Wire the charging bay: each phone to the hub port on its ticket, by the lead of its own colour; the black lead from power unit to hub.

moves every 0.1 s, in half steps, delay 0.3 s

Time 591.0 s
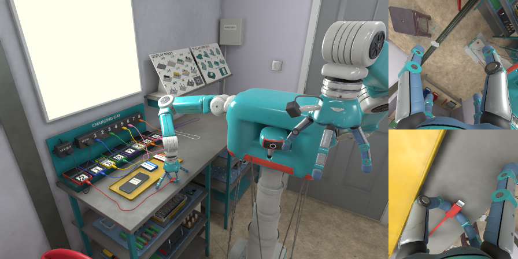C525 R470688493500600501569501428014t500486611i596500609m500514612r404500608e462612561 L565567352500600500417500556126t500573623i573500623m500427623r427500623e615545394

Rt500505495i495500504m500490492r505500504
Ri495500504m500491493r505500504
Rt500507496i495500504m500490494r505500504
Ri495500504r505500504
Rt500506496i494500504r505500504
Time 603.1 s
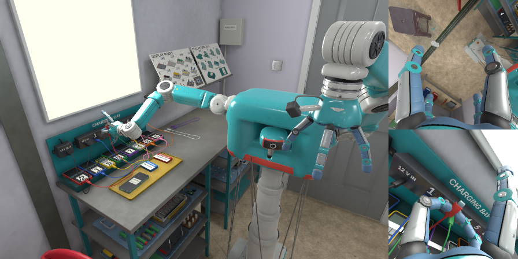C525 R380634537418518555555500583011t500488611i591500612m500512611r409500612e461591560 L565567352500600500417500556126t500573623i573500623m500427623r427500623e615545394

R472504519504498507500e494498487
R467504520505498509500e490488477
R469498519505500509500e490480469
R475498517505500509500e490484469
R480496517505500506500e494490481
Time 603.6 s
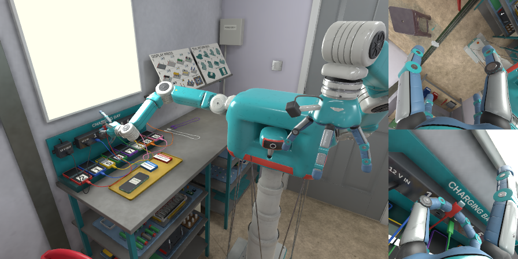C525 R375635540417513554555500584011t500488611i591500612m500512611r409500612e460592559 L565567352500600500417500556126t500573623i573500623m500427623r427500623e615545394

R483498517503500503500e494500487
R485500516501500502500e496504493
R486504512e496506493
R491506508
R494506505
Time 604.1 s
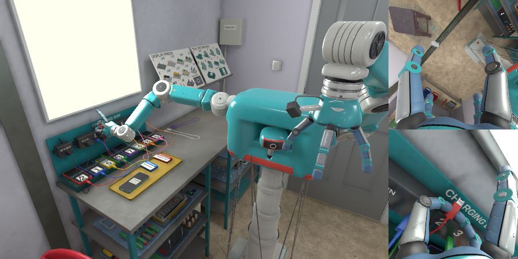C525 R368635544417506555555500583011t500488611i591500612m500512611r409500612e458589552 L565567352500600500417500556126t500573623i573500623m500427623r427500623e615545394

R498506504
R498506504
hold
hold
hold
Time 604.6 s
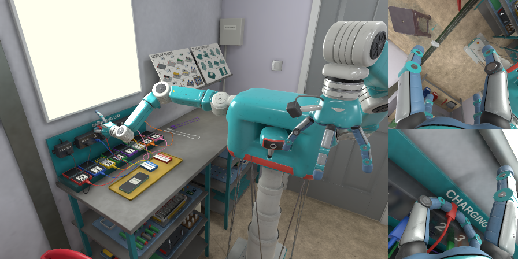C525 R366636545417505555555500584011t500488611i591500612m500512611r409500612e458590551 L565567352500600500417500556126t500573623i573500623m500427623r427500623e616545394

hold
Rt500505497i503500498m500492495r497500498
Rt500510493i499500501m500485489r500500501
Rt500514489i496500503m500480483r503500502
R500506503i495500504r505500504
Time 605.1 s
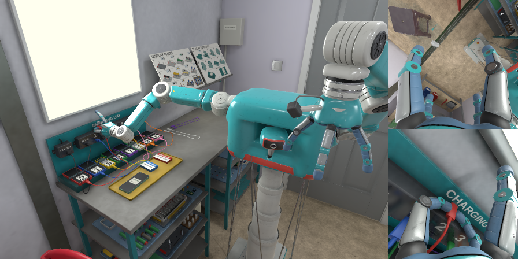C525 R366636546417505555555500584011t500488611i592500612m500512611r409500612e457591551 L566568352500600500417500556126t500573623i573500623m500427623r427500623e616545394

R504504499499500498500i495500504r505500504
R512502495496500495500i494500504r506500504
R525502483494498490500
R539504475488498484500i494500504m500479483r506500504
R542512475485500476500i494500503r506500503
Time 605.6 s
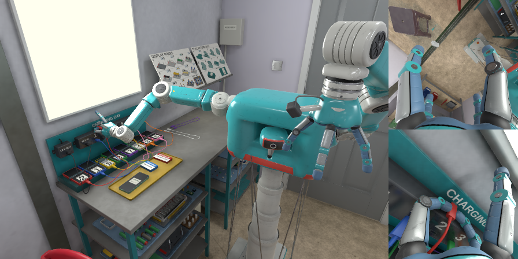C525 R367637545417506555555500583011t500488611i588500615m500512611r411500615e458590551 L565567352500600500417500556126t500573623i573500623m500427623r427500623e616545394

R536522477482502473500i494500503r506500503
R527536482481500472500
R518544490483500475500i496500502r504500502
R507536499488500484500
R501524502493500492500
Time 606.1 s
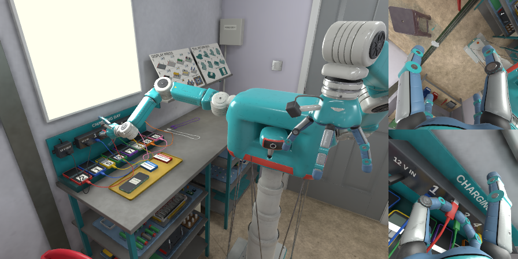C525 R376642539420529552555500584011t500488611i579500620m500512612r421500620e460585555 L565567352500600500417500556126t500573623i573500623m500427623r427500623e616545394

R498512501497500497500
hold
hold
hold
hold
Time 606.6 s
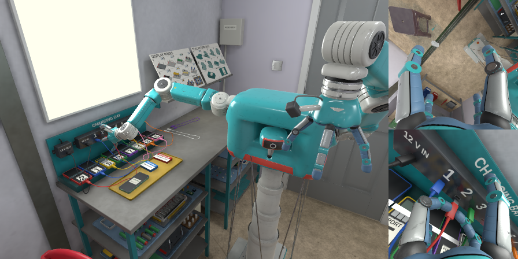C525 R377649538424542550555500584011t500488611i576500622m500512612r424500622e459586555 L565567352500600500417500556126t500573623i573500623m500427623r427500623e616545394

R497498505
R492498509
R492498509
R492496509
R492496507
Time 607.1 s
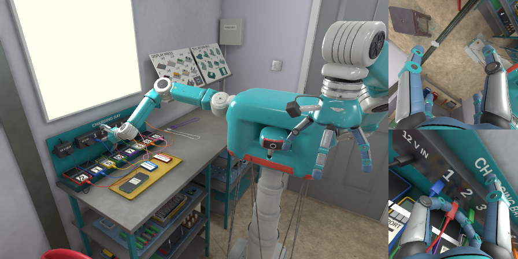C525 R377650539424542550555500584011t500488611i576500622m500512612r424500622e459586555 L565567352500600500417500556126t500573623i573500623m500427623r427500623e616545394

R494494505
R494492505
R494492505
hold
hold
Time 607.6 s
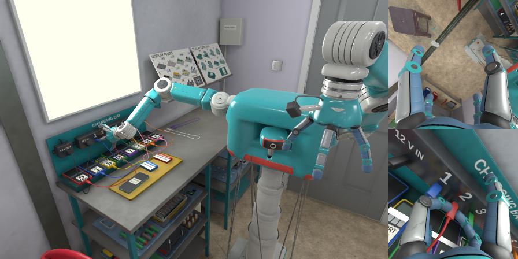C525 R375649540424542550555500584011t500488611i576500622m500512612r424500622e459586555 L565567352500600500417500556126t500573623i573500623m500427623r427500623e616545394

Rt500517486m500476478
R498496504t500523476i501500499m500469462r499500499
Rt500525473m500468457
Ri500500499m500467457r501500500
Ri499500500r501500500
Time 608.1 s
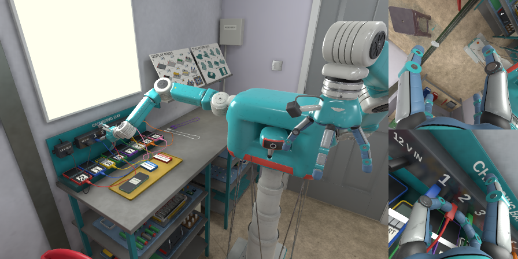C525 R374649540424542550555500584011t500488611i576500622m500512612r424500622e459586555 L565567352500600500417500556126t500573623i573500623m500427623r427500623e616545394

Rt500525472m500467456
R495498507
R492498509
R491498511
R489498512
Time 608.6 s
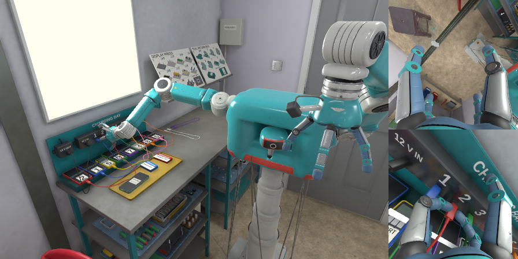C525 R374649540424542549555500584010t500488612i575500621m500512612r425500621e459586555 L565567352500600500417500556126t500573623i573500623m500427623r427500623e616545394

R486498515
R483498517
R483498517
R486498515
hold
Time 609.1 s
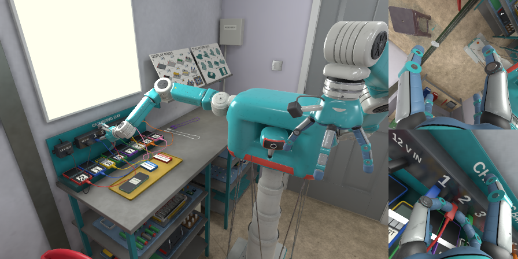C525 R373649541424542549555500584010t500489612i575500621m500512612r425500621e459587554 L566568352500600500417500556126t500573623i573500623m500427623r427500623e616545394

hold
R486500515
hold
Rt500525473m500466457
R489498512t500519481i505500498m500471469r495500498
R492498509t500506493i512500494m500487489r488500494
R495498507500500500500t500495499i517500490m500503498r483500490
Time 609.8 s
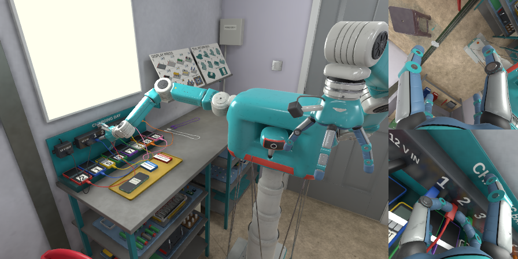C525 R373649541424542549554500584010t500489612i575500621m500513612r425500621e459587554 L566568352500600500417500556126t500573623i573500623m500427623r427500623e616545394

R500496503t500494500i513500492m500506500r487500492
R503496500t500494501i509500493m500507501r490500493
R507496496t500495501i506500495r494500495
R510492494m500504501
R515488490499500498500m500503501
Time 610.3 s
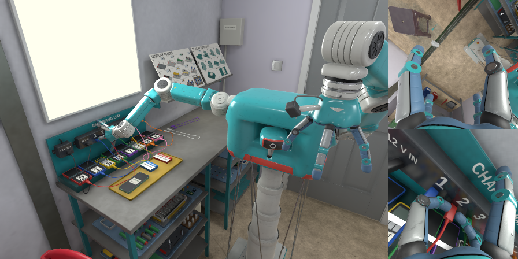C525 R373648542424542549554500584017t500484611i591500612m500514610r409500613e459586555 L565567352500600500417500556126t500573623i573500623m500427623r427500623e616545394

R527480482496500495500t500500501m500501500r497500498
R540472476494500490500t500501500m500499500
R555466469489500481500t500502500r498500498
R565466460481500472500
R576474450476500463500m500499500
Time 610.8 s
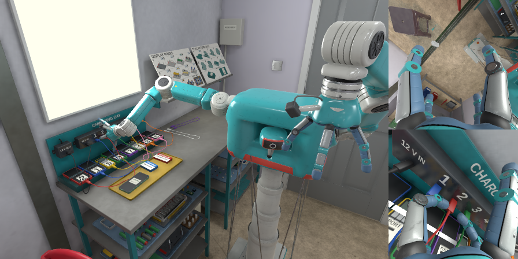C525 R378646538425545548554500584025t500481612i596500609m500519611r405500610e460584556 L565567352500600500417500556126t500573623i573500623m500427623r427500623e616545394

R585482445472500458500
R590494449471502457500
R591506461473502460500
R592522479480500467500
R592534490485500476500
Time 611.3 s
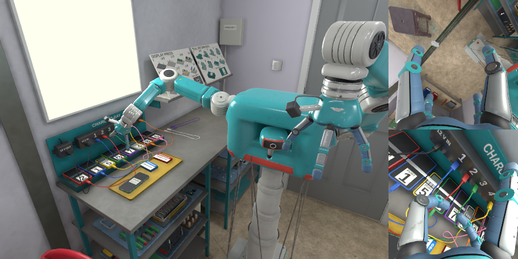C525 R398640525444575536554500584022t500483612i596500609m500518611r404500608e465576562 L565567352500600500417500556126t500573623i573500623m500427623r427500623e616545394

R587540499488502484500
R579540506491502487500
R561532506495500491500
R542522503496500493500
R523510502
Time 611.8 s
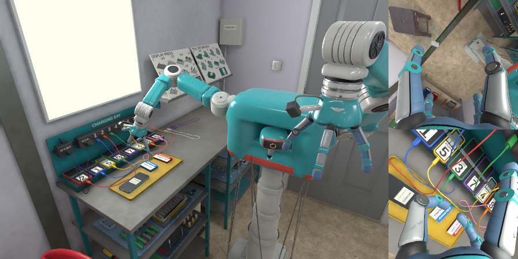C525 R423649520465591523555500584022t500483612i596500609m500517611r404500608e470572567 L565567352500600500417500556126t500573623i573500623m500427623r427500623e616545394

hold
hold
hold
R511506491495500494500t500502499m500497499
R520514475488500486500t500507495i497500503m500489493r503500503
R525522455485500479500t500503498i500500501m500496498r500500501
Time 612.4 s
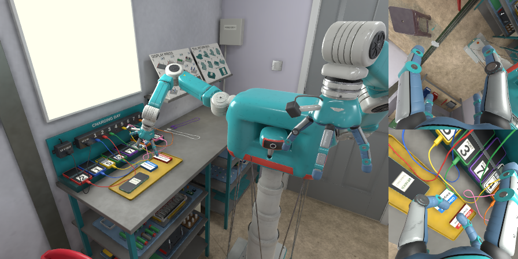C525 R431653521469593521555500583021t500483612i596500609m500517611r404500609e472571569 L565567352500600500417500556126t500573623i573500623m500427623r427500623e616545394

R523526438482500473500t500507495i497500503m500489493r503500503
R509526424485500476500t500500501i501500499m500500501r499500499
R488522415487500482500t500497503m500505504
R471518411490500488500t500496504e457534434
R464514409491500489500
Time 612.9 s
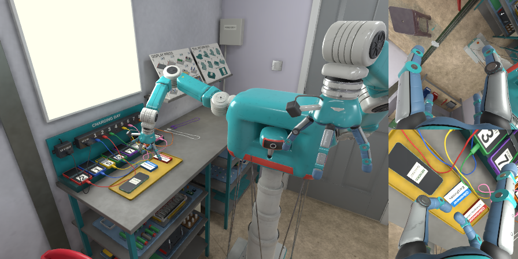C525 R436658511483598511555500583009t500488608i595500610m500510607r405500610e469574566 L565567352500600500417500556126t500573623i573500623m500427623r427500623e616545394

R463510413493498492500r498500498
R466512421495500491500i502500498
R475508440495500494500
R483504459r497500498
R492500481497500500500i503500498
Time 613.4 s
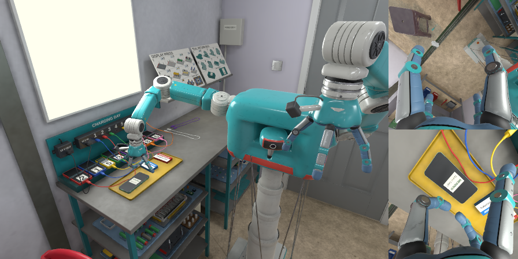C525 R429664487496600502555500584016t500486611i594500610m500515611r405500610e457583547 L565567352500600500417500556126t500573623i573500623m500427623r427500623e615546394

Rr498500498
R500498503500500500500i502500498
R500498500
hold
R501496502
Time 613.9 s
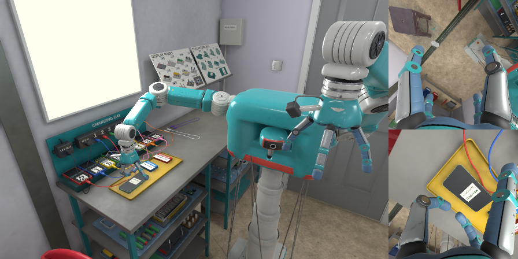C525 R425666477500600500555500583016t500485611i596500609m500515611r404500608e454588538 L565567352500600500417500556126t500573623i573500623m500427623r427500623e615546394

B496500499
B490500500
B483500500
B477500500
B470500500
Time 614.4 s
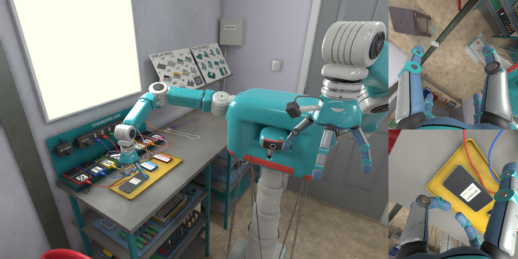C525 R425666477500600500555500584016t500485611i596500608m500515611r404500608e455588539 L565568352500600501417500556126t500573623i573500623m500427623r427500623e616546395

B463500501
B457500501
B452500501
B447500502
B442500502
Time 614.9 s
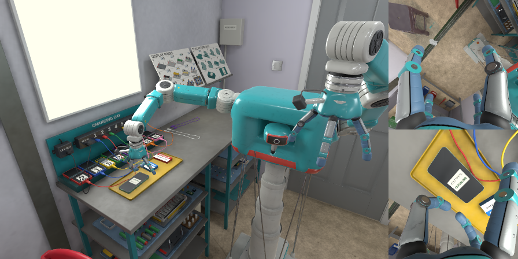C525 R433666489500600500555500583016t500485611i596500608m500515611r404500608e463588551 L573568364500600501417500556126t500573623i573500623m500427623r427500623e624545407

B438500503
B434499503
B432499503
B431500501
B428500501
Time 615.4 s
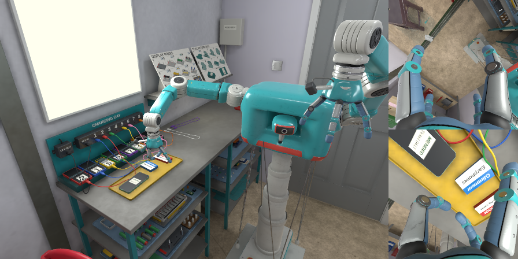C525 R450666514500600500555500584016t500485611i596500608m500515611r404500608e480588576 L590568389500600501417500556126t500573623i573500623m500427623r427500623e640545432

B428500502
B429500502
B429500502
B431500502
B434500502
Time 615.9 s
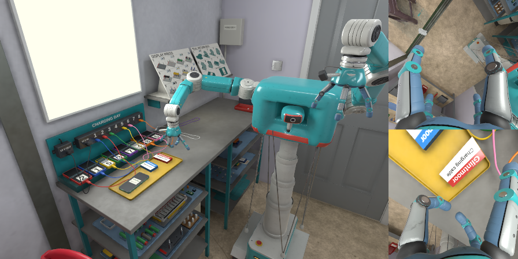C525 R471666545500600500554500584016t500485611i596500608m500515611r404500608e500588607 L612567422500600500417500555126t500573623i573500623m500427623r427500623e662545464

B436500502
B441500502
B445500502
B450500502
B456500502
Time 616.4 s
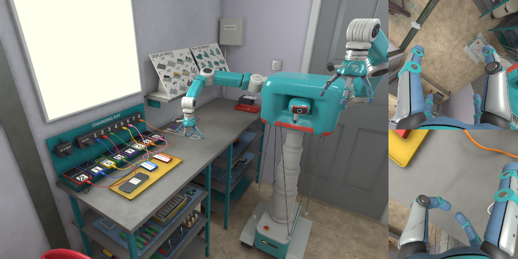C525 R492666576500600500554500584016t500485611i596500608m500515611r404500608e521588638 L633567453500600500416500555126t500573623i573500623m500427623r427500623e683546495

B461500502
B468500502
B474500502
B480500502
B488500501
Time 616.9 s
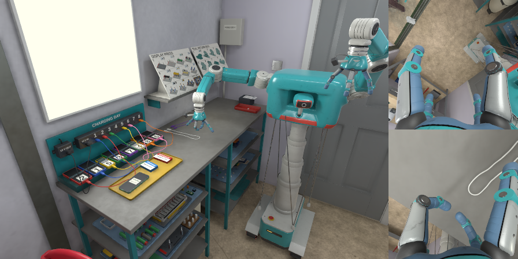C525 R506666598500600500554500584016t500485611i596500608m500515611r404500608e535588660 L648567475500600500416500555126t500573623i573500623m500427623r427500623e698546517

B495500501
hold
hold
hold
hold
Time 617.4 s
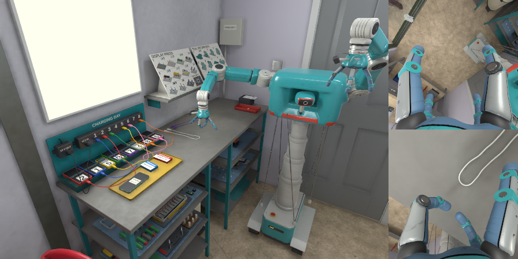C525 R511666605500600500554500584016t500485611i596500608m500515611r404500608e540588667 L654567483500600500416500554126t500573623i573500623m500427623r427500623e703545525

hold
hold
R495508510 B500500500
R489520520
R481532530500502500500
